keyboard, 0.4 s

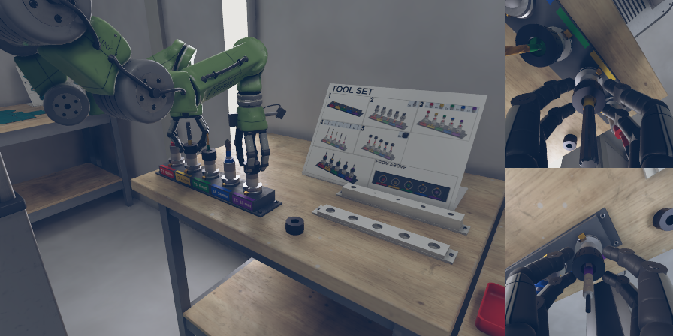R -12 309 785, -1 100 0, 34 0 -94, 35, tips 18 -26 146, 18 25 146, -18 25 146, -18 -25 146. L -197 310 948, 0 100 0, -99 0 -13, 34, tips 18 26 147, 18 -25 146, -18 -25 146, -18 25 146. Base. Camera 425, -1 38 93, 100 4 0

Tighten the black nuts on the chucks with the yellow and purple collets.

R> q45 x2 thumb 0 1 0 index 0 -3 0 middle 0 -2 0 ring 0 2 0 L> q45 x2 thumb 0 -2 0 index 0 3 0 middle 0 2 0 ring 0 -2 0
